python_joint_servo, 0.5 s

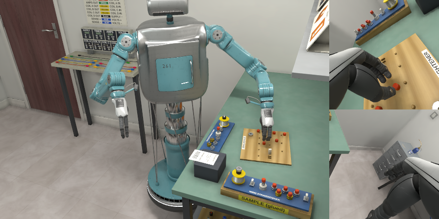R joints 31 35 -13 118 30 -96 26, 492 -283 1021, 0 0 -100, 100 0 0, 96, tips 15 -12 123, 21 106 124, 4 106 125. L joints 15 48 -15 97 43 -57 9, 490 375 874, 0 0 -100, -99 14 0, 19, tips 15 -30 125, 24 -64 125, 6 -64 126. Torso joints 370. Base. Camera 1696 -190 1778, -87 6 -49, 12 99 -7
right.servo_j([0.537, 0.609, -0.229, 2.066, 0.531, -1.679, 0.454])
right.gripper.move(0.096)
right.move_thumb(0.015, -0.012, 0.123)
right.move_index(0.021, 0.106, 0.124)
right.move_middle(0.004, 0.106, 0.125)
left.servo_j([0.264, 0.830, -0.266, 1.695, 0.751, -0.999, 0.161])
left.gripper.move(0.019)
left.move_thumb(0.015, -0.030, 0.125)
left.move_index(0.024, -0.064, 0.125)
left.move_middle(0.006, -0.064, 0.126)
torso.move(0.370)
base.move(0.000, 0.000, 0.000)

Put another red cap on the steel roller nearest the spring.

left.servo_j([0.257, 0.806, -0.282, 1.646, 0.740, -0.951, 0.134])
left.gripper.move(0.018)
left.move_thumb(0.015, -0.029, 0.125)
